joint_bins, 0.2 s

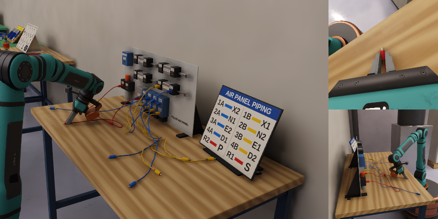R joints -50 7 105 27 87 51, 359 507 17, -54 8 -84, 14 99 0, 12. Base. Camera 193 -1059 617, 38 87 -32, 92 -38 5

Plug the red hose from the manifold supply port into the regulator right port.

126 128 122 126 136 126 1 128 128 128
